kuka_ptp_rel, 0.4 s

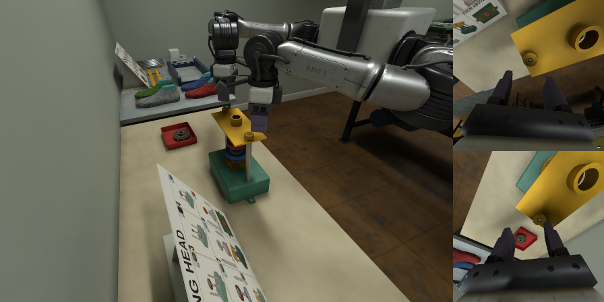R joints 101 29 -94 93 99 -91 114, 548 -109 291, 1 0 -100, 77 64 0, 53. L joints 92 25 -80 86 91 -101 -163, 575 103 290, 0 0 -100, -70 -72 0, 55. Torso joints 310. Base. Camera 907 492 572, -40 -69 -60, -85 52 -4

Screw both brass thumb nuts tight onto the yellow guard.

R: PTP_REL {A1 3.54, A2 11.52, A3 0.96, A4 13.55, A5 2.89, A6 -2.07, A7 2.35}
R: GRIP(80.2)
L: PTP_REL {A1 1.52, A2 13.37, A3 2.57, A4 19.16, A5 5.60, A6 -2.41, A7 6.61}
L: GRIP(79.6)
